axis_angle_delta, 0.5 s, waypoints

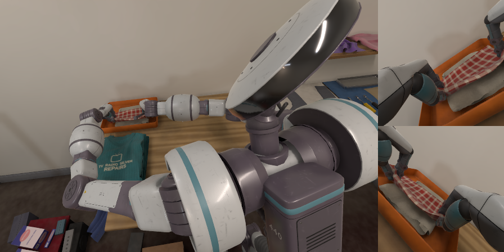R 895 225 827, 30 1 -95, 95 4 30, 0, tips 22 45 154, 30 63 155, 6 61 154. L 949 441 828, 30 -9 -95, -91 27 -31, 0, tips 22 -45 154, 30 -63 155, 5 -57 153. Base. Camera -118 256 1660, 68 -21 -71, -35 -93 -6

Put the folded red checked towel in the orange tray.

right position: 0.0 0.0 0.0; rotation: -0.76 0.60 0.26 0.1; gripper: 4.3; thumb: -0.1 -2.3 -0.1; index: 0.0 2.8 0.0; middle: 0.0 2.9 0.1
left position: 0.0 0.0 0.0; rotation: 0.66 0.74 -0.10 0.1; gripper: 4.2; thumb: 0.0 2.2 -0.1; index: -0.1 -2.9 0.0; middle: 0.1 -3.3 0.2
base: 0.0 0.0 0.0
